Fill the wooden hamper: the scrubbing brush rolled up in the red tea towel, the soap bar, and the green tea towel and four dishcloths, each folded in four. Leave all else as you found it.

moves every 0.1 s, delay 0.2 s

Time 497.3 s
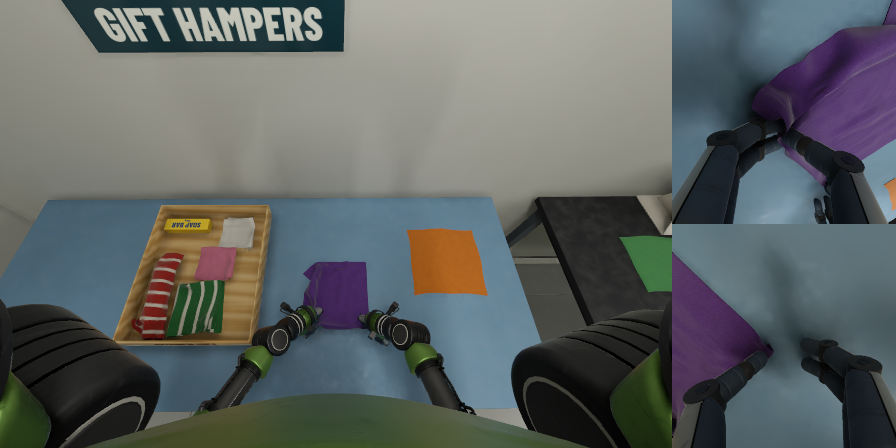C560 R531740287496600502579504439035t500473645i512526647m488526647e568643204 L483738294523597513562475575000t500506642i512493644m488492644e426644208 E500560

R503489498
R502481498
R501475498
R501473499
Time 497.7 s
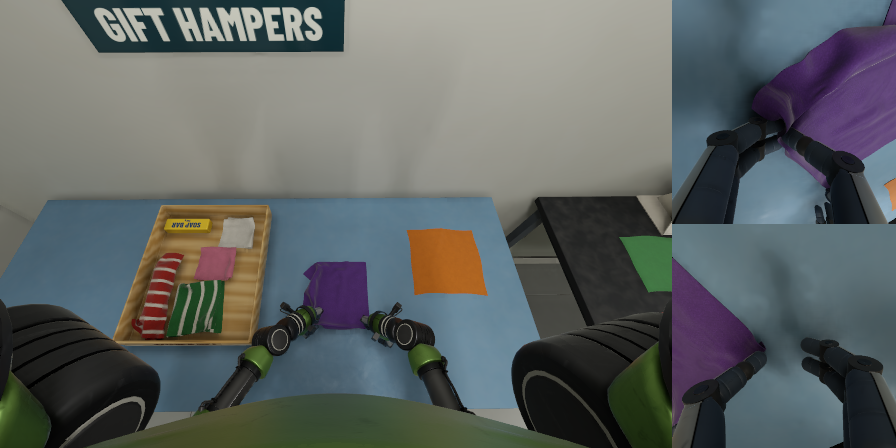C560 R533738286496600500580503440036t500473645i512526647m488526647e566642201 L483738294523597513562476575000t500506642i512493644m488492644e426644208 E500560

R501476500
R500485500
hold
R500499500
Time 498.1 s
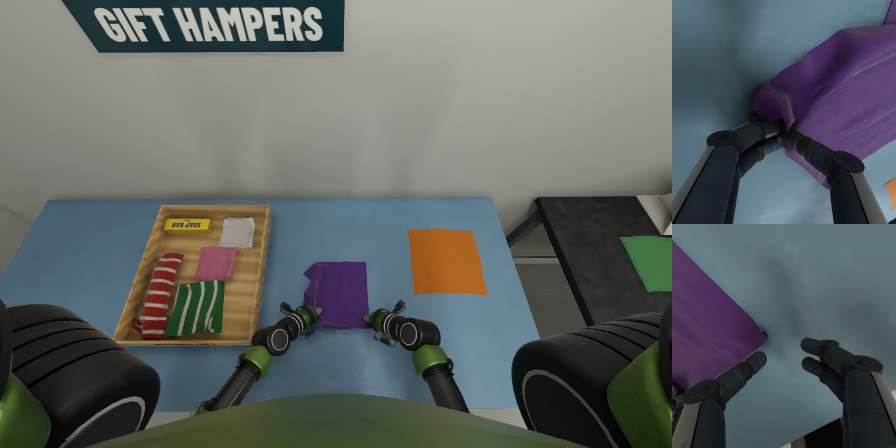C560 R533729286496600501580503440036t500473645i512526647m488526647e566640198 L483738294523597513562475575000t500506642i512493644m488492644e426644208 E500560

hold
hold
R498496503500497499500
R495492506500495499500i500499500m500499500
R491490512500493499500t500501500
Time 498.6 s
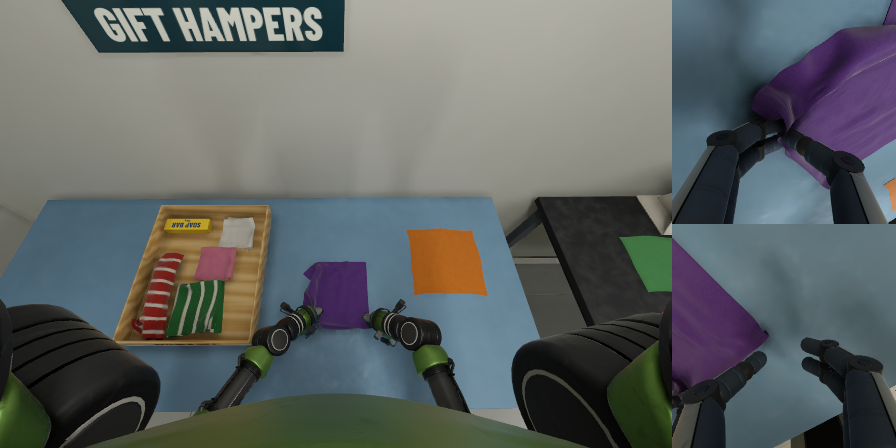C560 R533728286496600500580503440036t500473645i512526647m488526647e566640197 L483738294523597513562476575000t500506642i512493644m488492644e426644208 E500560

R487490518500493499500
R483491523500493499500
R480491527500493499500i500499500
R477492530500493499500
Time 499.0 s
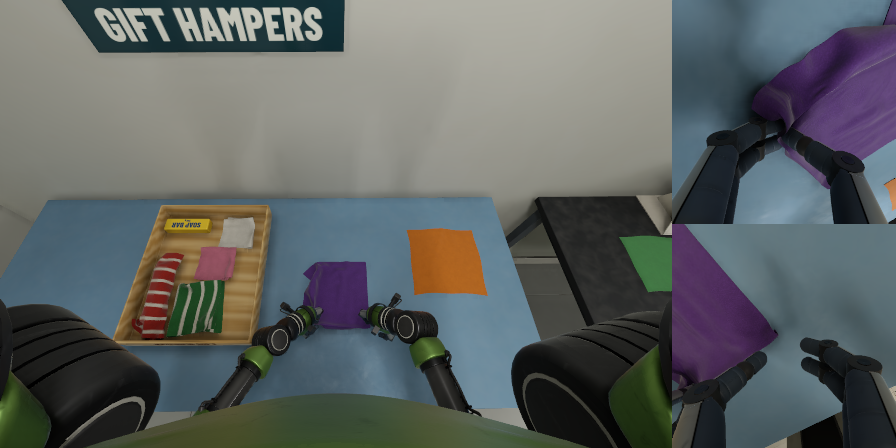C560 R530725289498600500584502446035t500473645i512525647m488525647e568642201 L483738294523597513562475575000t500506642i512493644m488492644e426644208 E500560

R475493532500493500500
R474494533500494500500t500501500m500499500
R474495532500494499500i500499500
R474496530500493499500t500504499i500496499m500497499
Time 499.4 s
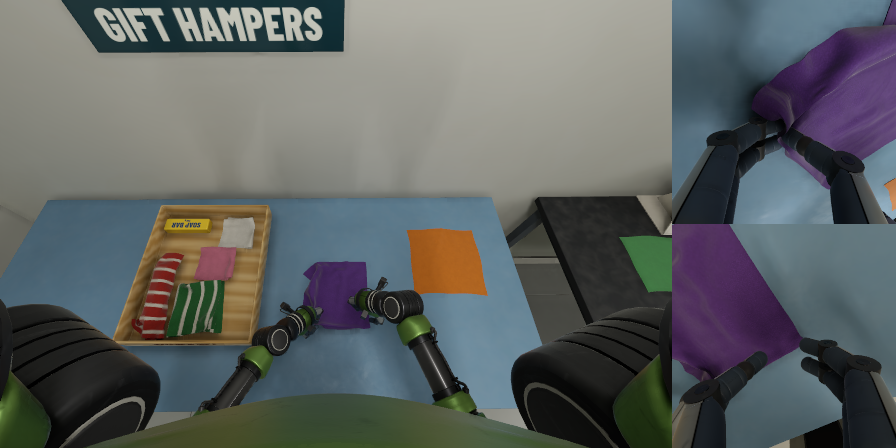C560 R522722300499600500589501454034t500474645i512525647m488525647e568647213 L483738294523597513562476575000t500506642i512493644m488492644e426644208 E500560

R475497528500493499500t500501500i500499500m500499500
R476498526500493500500
R477499525500493500500 L500499499
R477501523500492501500i500501500
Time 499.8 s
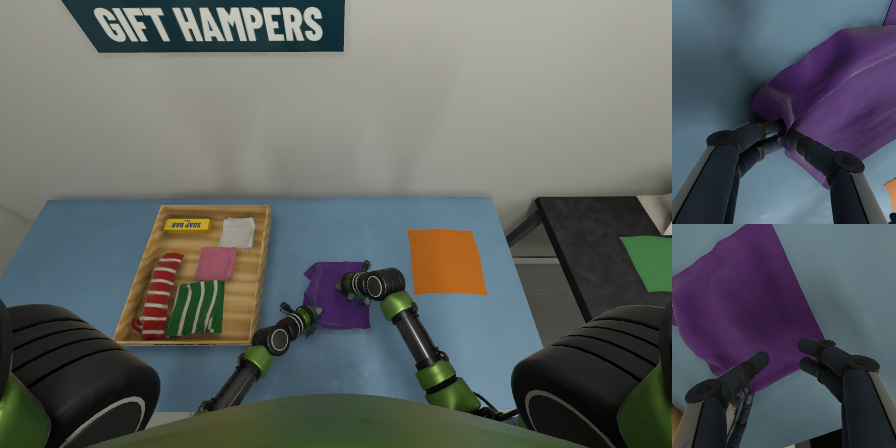C560 R513721311500600500592500462030t500476645i512522646m488523646e564652227 L483738294523597513562476575000t500506642i512493644m488492644e426644207 E500560

R477502523500492501500
R476503522500492500500
R476503522500492500500
R475504522500492500500
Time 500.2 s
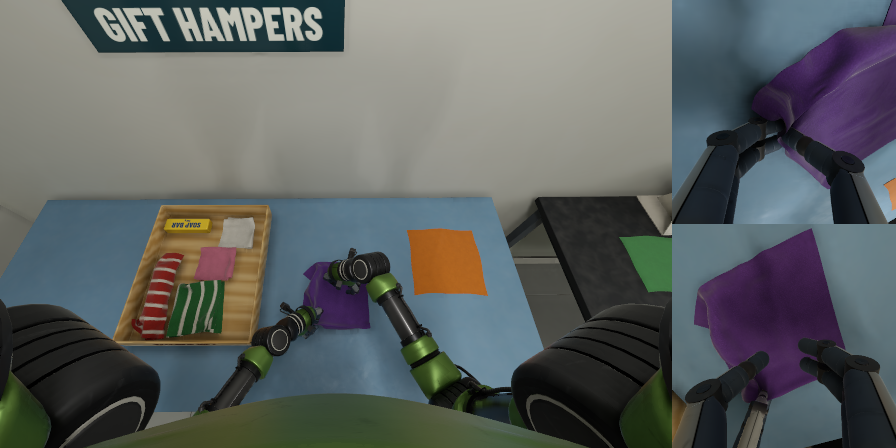C560 R504721320500600500596500471031t500475645i512523647m488524646e559654238 L483738293523597513562476575000t500506642i512493644m488492644e426644207 E500560

R475505522500492501500
R474507522501492501500
R474508521501492500500i500499500
R473508521500492500500m500499500
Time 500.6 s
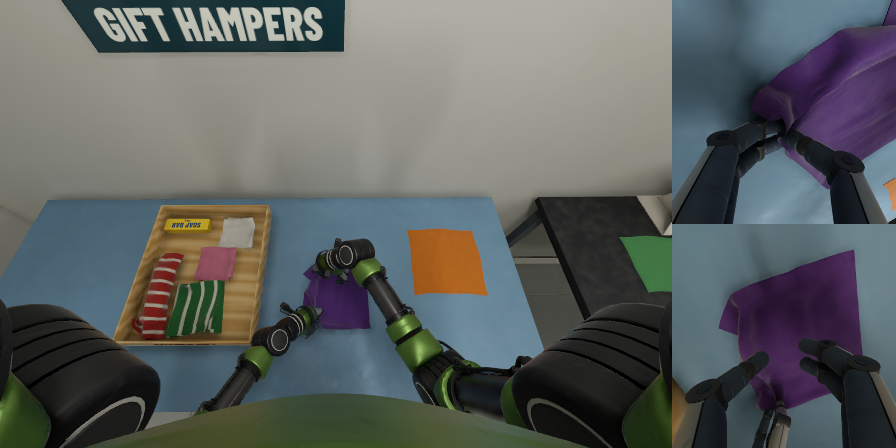C560 R495723328500600500598500481031t500475645i512524647m488524646e553654250 L483738293523597513562476575000t500506642i512493644m488492644e426644207 E500560

R473509521500493500500
R473510520500493501500
R474511518500493501500
R482507512500495501500
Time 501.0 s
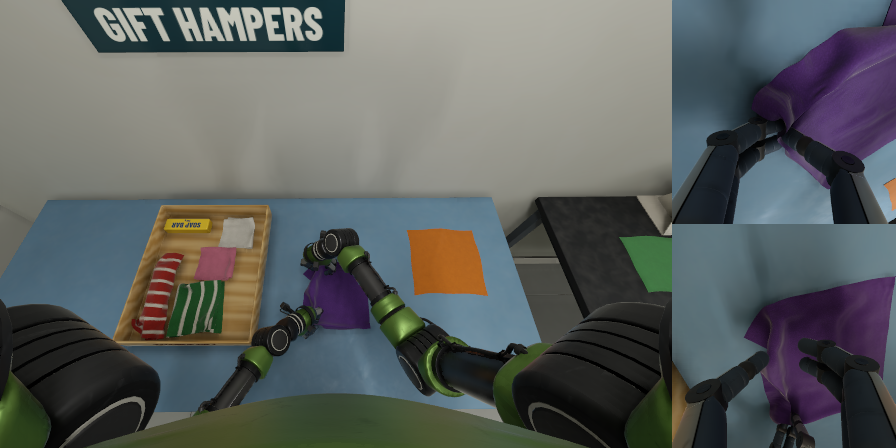C560 R485726336500600500600500490031t500475645i512523647m488523646e546652262 L483738293523597513562476575000t500506642i512493644m488492644e426644207 E500560

hold
R499500501501499500500
R501499499
hold
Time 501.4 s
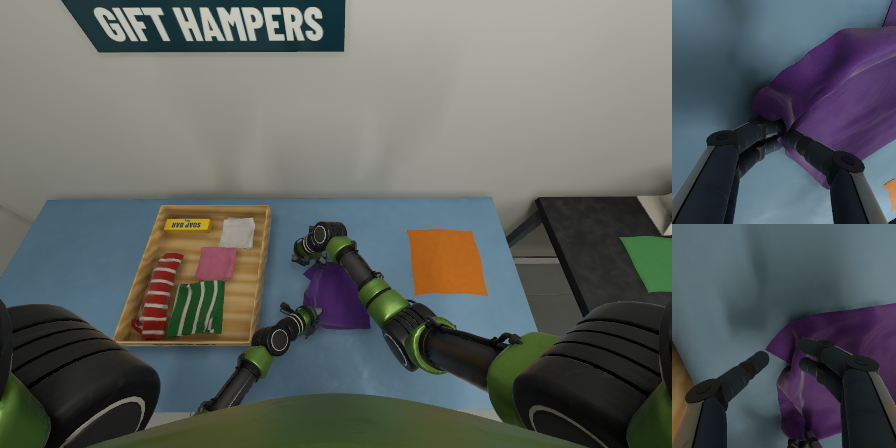C560 R478729341500600500600500497030t500475645i512523647m488523646e540649270 L483738293523597513562476575000t500506642i512493644m488492644e426644207 E500560

hold
R501503496502501494500
R500506492504501488500
R500508490506501485500
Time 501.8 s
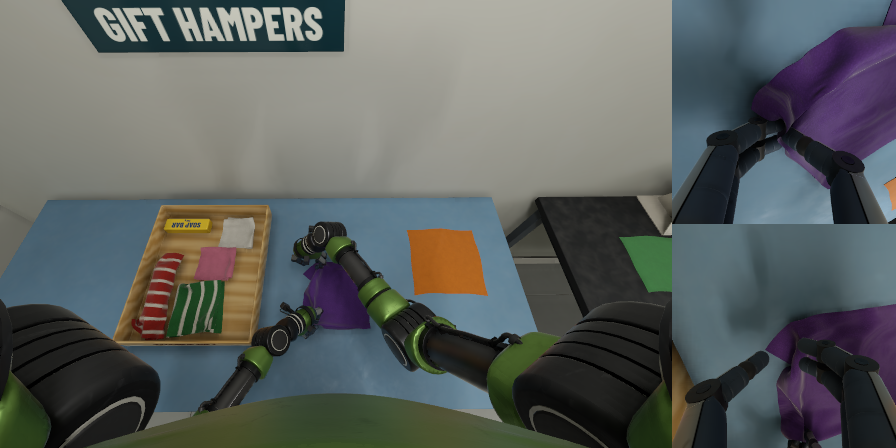C560 R478729341500600500600500497030t500475645i512523647m488523646e540649271 L483738293523597513562476575000t500506642i512493644m488492644e426644207 E500560

R500508490507501484500
R500508492507502484500
R499508493507502483500
R499508495506502483500
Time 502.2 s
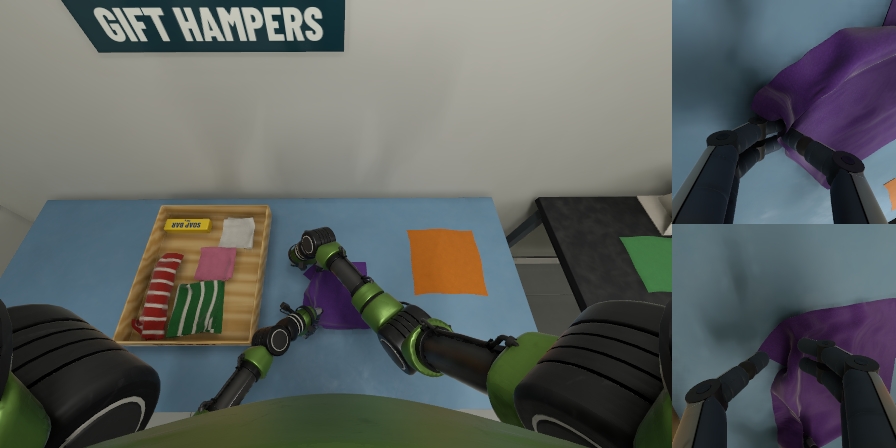C560 R478732339516598506599484496030t500475645i512523647m488523646e537649269 L483738293523597513562476575000t500506642i512493644m488492644e426644207 E500560

R499508496506501484500
R500509497504501490500
R500509498502500495500
R500509499501500499500
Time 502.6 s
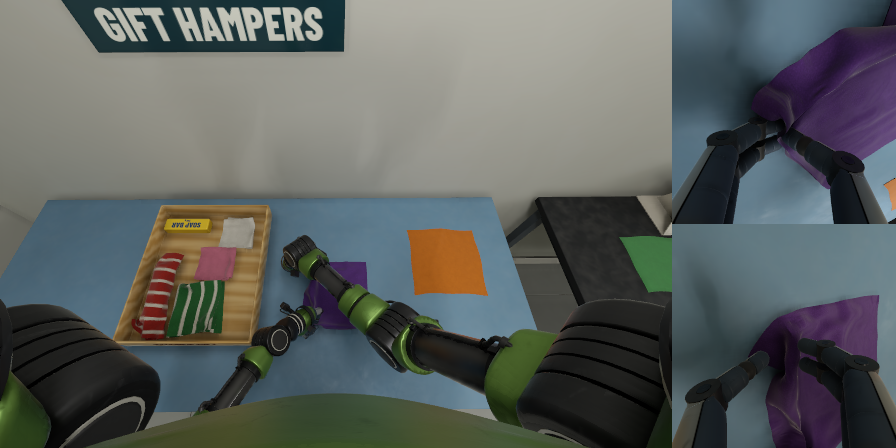C560 R479735337537592513593464491030t500475645i512523647m488523646e531647271 L483738293523597513562476575000t500506642i512493644m488492644e426644207 E500560

R501509499
R502508499
R501505499
R500504500
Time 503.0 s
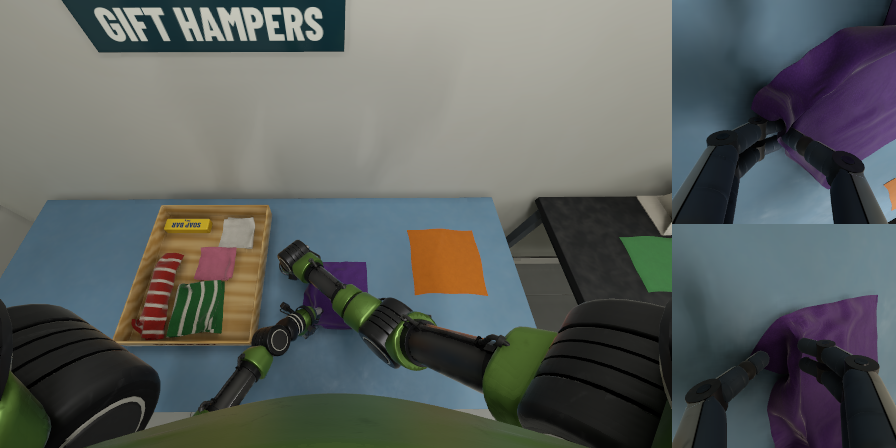C560 R479739337541590515591460490030t500475645i512523647m488523646e528646272 L483738293523597513562476575000t500506642i512493644m488492644e426644207 E500560

R499503502
R497502505
R495501507t500496502
R494501508t500494502
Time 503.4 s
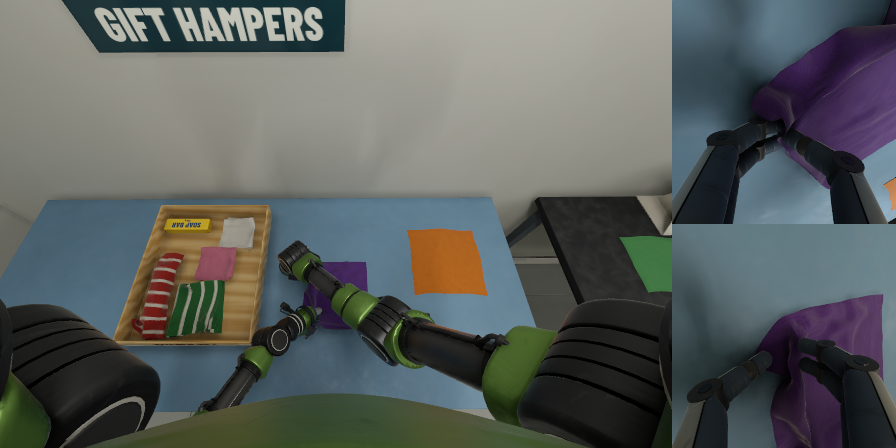C560 R478740338541590515591460490027t500479644i512523647m488523646e527645273 L483738294523597513562475575000t500506642i512493644m488492644e426644207 E500560

R493501509t500493503
R494501509
R495501510t500492503
R496502511t500491502
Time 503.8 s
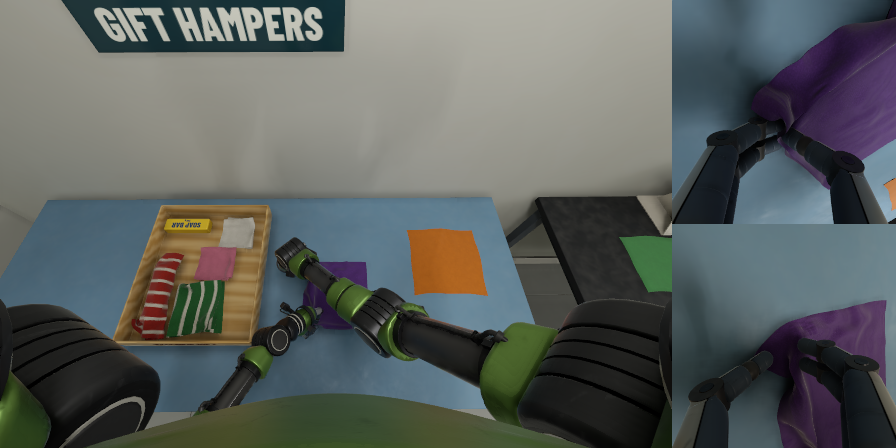C560 R475740340541590515591460490026t500480644i512523647m488523646e523643277 L483738293523597513562476575000t500506642i512493644m488492644e426644207 E500560

R497502511
R498503509t500490502
R499502507
R500500504t500490502
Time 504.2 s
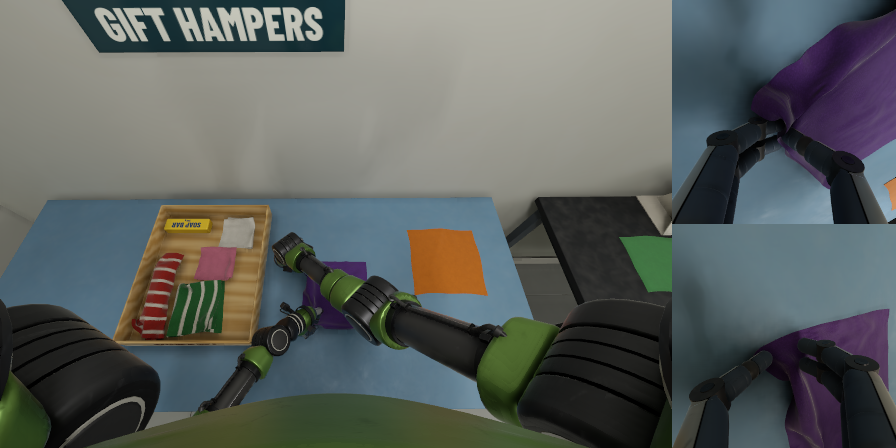C560 R473740345541590515591460490027t500478645i512523647m488523646e519638282 L483738294523597513562475575000t500506642i512493644m488492644e426644207 E500560

R502496501t500489502
R502491500
R502485499
R501480499t500498500
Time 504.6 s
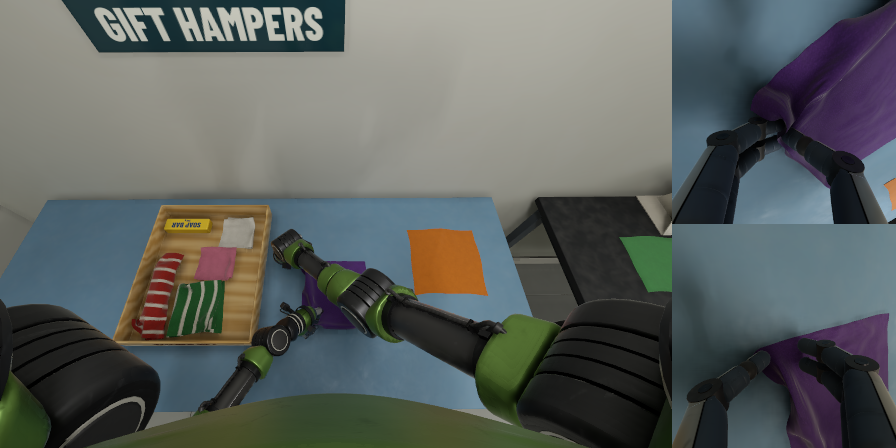C560 R472739347541590515591460491031t500475646i512523647m488523646e518637284 L483738293523597513562475575000t500506642i512493644m488492644e426644207 E500560

R501477499t500505499
R501483499t500507499
Rt500506499
hold
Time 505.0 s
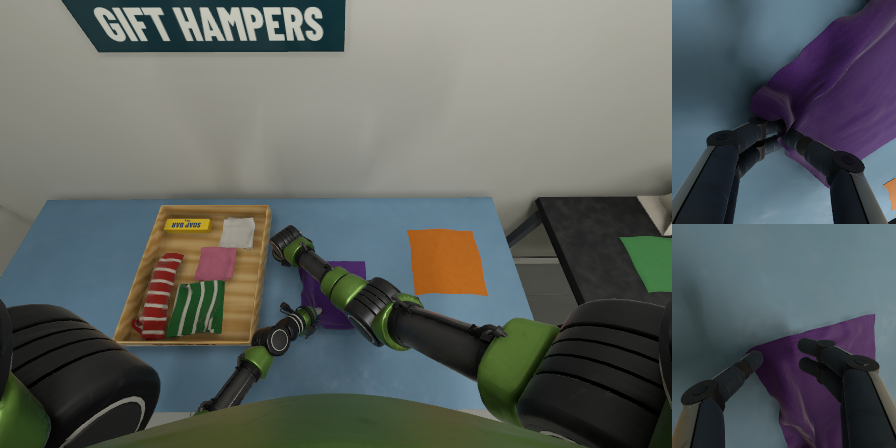C560 R473733346541590515591460491036t500470647i512523647m488523646e521640280 L483738293523597513562476575000t500506642i512493644m488492644e426644207 E500560

hold
hold
hold
R501499498
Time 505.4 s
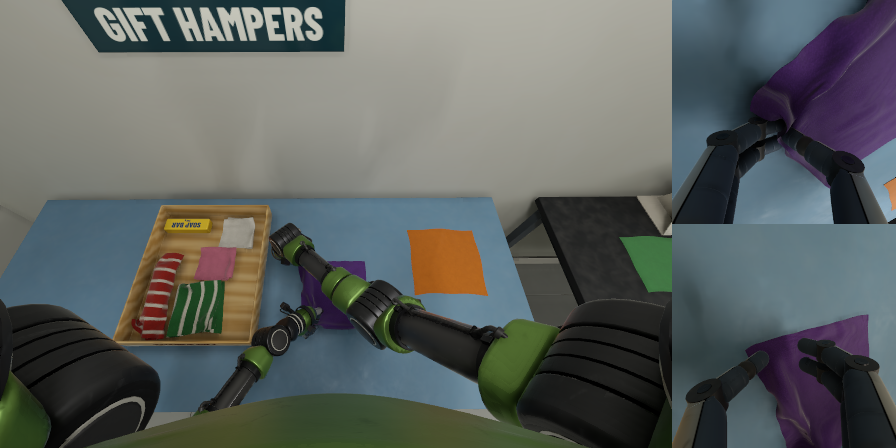C560 R473731347541590515591460491031t500475646i512523647m488523646e522641280 L483738293523597513562476575000t500506642i512493644m488492644e426644207 E500560

R502499498
hold
hold
hold
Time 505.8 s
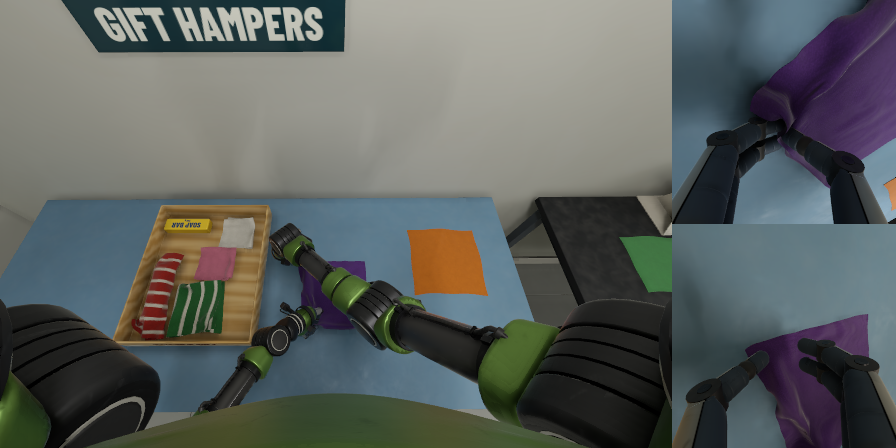C560 R473731346541590515591460491031t500475646i512523647m488523646e522641279 L483738293523597513562476575000t500506642i512493644m488492644e426644207 E500560

hold
R502498499499500502500i500501500 L501500499500503502500t500495498m500505498
R504496498499500503500m500501500 L501501499499505504500
R505496498499500505500 L500501499498506505500t500498500i500502500m500503500
R506496499499499505500t500499500i500501500 L500502498498506505500t500506502i500495501m500496501
